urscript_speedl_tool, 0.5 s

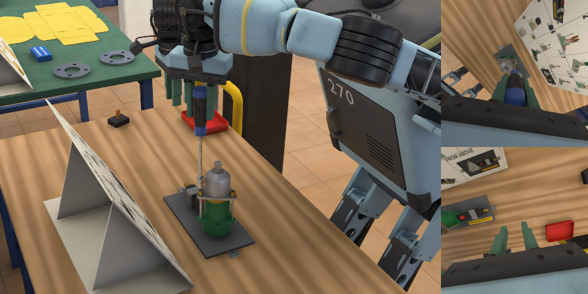R -102 638 1292, 0 100 0, -44 0 90, 30. L -28 533 1020, 0 100 -1, -95 0 31, 29. Base. Camera 849, 1 51 86, 100 -2 0

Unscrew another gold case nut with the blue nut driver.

speedl(in_tool([0.000, 0.000, 0.000, 0.00, 0.00, 0.00]), a=5) # right
rq_move(186) # right
speedl(in_tool([-0.001, 0.003, 0.002, -0.02, 0.02, 2.18]), a=5) # left
rq_move(255) # left
set_base([0.000, 0.000, 0.000])
